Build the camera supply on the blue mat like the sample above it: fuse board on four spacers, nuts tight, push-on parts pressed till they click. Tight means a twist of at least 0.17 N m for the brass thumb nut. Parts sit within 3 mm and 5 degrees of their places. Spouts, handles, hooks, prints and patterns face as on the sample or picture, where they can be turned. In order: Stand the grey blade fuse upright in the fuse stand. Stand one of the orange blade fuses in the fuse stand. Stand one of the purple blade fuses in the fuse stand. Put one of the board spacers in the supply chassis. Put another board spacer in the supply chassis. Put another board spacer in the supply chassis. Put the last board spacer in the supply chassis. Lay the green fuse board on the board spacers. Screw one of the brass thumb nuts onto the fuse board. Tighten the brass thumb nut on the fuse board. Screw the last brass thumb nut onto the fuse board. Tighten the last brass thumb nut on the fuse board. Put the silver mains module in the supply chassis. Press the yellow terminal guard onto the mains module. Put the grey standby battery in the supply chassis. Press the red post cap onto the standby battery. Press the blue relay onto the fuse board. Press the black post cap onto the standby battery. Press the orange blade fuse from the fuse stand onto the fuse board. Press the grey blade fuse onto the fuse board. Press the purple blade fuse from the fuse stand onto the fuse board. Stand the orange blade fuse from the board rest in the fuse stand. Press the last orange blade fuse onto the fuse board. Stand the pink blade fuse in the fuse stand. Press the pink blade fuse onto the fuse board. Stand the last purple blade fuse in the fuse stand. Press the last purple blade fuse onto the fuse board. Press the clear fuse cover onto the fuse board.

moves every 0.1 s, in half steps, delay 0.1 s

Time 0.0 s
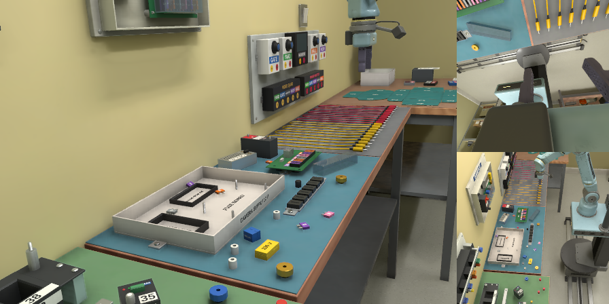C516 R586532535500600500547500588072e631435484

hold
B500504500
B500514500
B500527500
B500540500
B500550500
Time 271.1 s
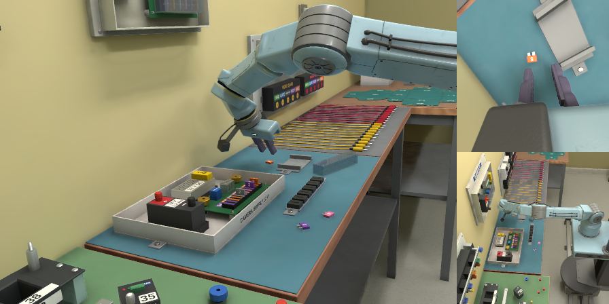C516 R520579524540585534566499425028e540508439

R506520519507504497500
R500512504
R498504501
hold
hold
R500514500
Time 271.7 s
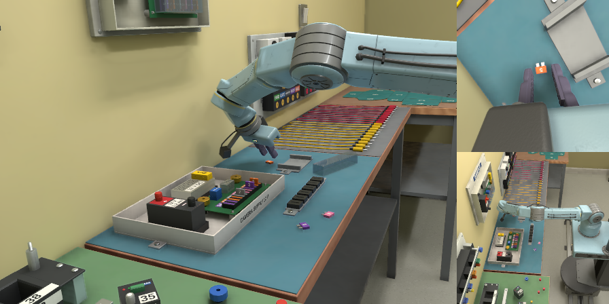C516 R521582528543583537565501424028e539515443

R502526499
R501522497
R503510497
hold
hold
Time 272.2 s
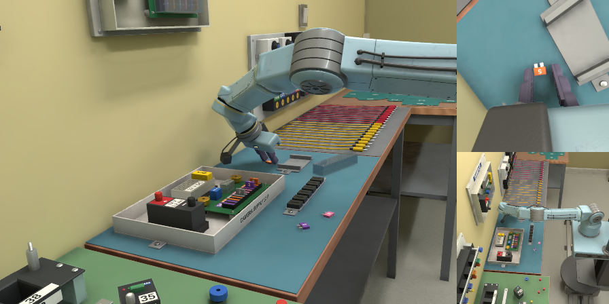C516 R521586527543583537565501424028e539517443

hold
R500500500500502500472
hold
R500500500
hold
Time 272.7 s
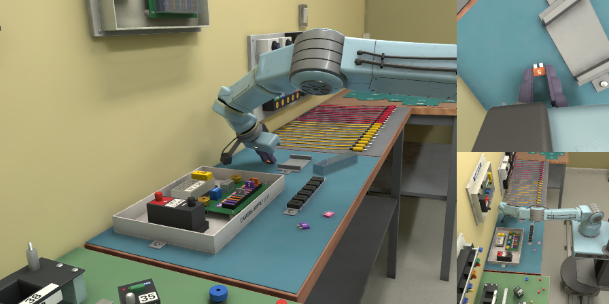C516 R521587527543583536564501423018e539518443

hold
hold
hold
hold
R500488500
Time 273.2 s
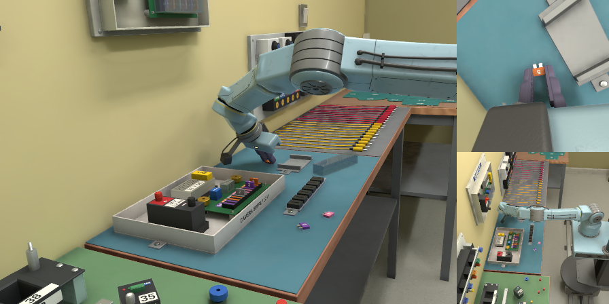C516 R521587527543583536564501423017e539518443

R499476498498498501500
R500468489493498505500
R503466477489498509500e505456485
R503472460480496515500
R503482445475494519500
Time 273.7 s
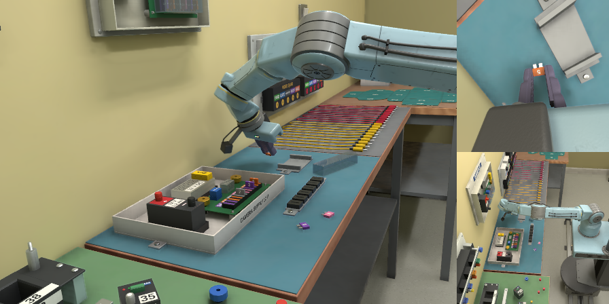C516 R521580524538587532566499425017e540511441

R505490439473494522500
R505492435471494523500
R503492436471492523500
R503492436471492523500
R504492438472494521500
